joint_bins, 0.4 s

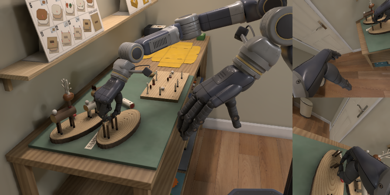R joints 2 74 -83 45 81 -43 -11, 647 84 68, 5 6 -100, 64 77 8, 0, tips 17 36 106, 19 54 108, 7 45 62, -10 43 56, -22 42 50. L joints 85 57 -47 123 60 -106 19, 374 381 233, 0 0 -100, -99 -17 0, 96, tips 15 12 123, 21 -106 124, 4 -106 125, -13 -107 122, -28 -104 102. Torso joints 561. Base. Camera 475 897 565, 5 -89 -45, -100 -4 -3

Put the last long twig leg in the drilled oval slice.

128 127 128 127 128 129 126 0 129 127 129 128 129 128 128 128 129 128 128 129 128 128 129 128 128 128 128 128 128 128 255 128 128 128 128 128 128 128 128 128 128 128 128 128 128 128 128 128 128 128
